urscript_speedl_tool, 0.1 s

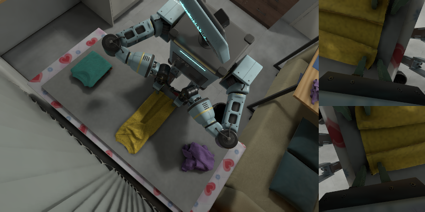R 166 1057 432, 4 99 -13, -62 -8 -78, 33. L 272 1057 350, -15 99 1, 62 9 78, 32. Base. Camera 1086, 15 95 29, 99 -16 0

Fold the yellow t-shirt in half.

speedl(in_tool([0.000, 0.000, 0.000, 0.00, 0.00, 0.00]), a=5) # right
rq_move(178) # right
speedl(in_tool([0.000, 0.000, 0.000, 0.00, 0.00, 0.00]), a=5) # left
rq_move(181) # left
set_base([0.000, 0.000, 0.00])
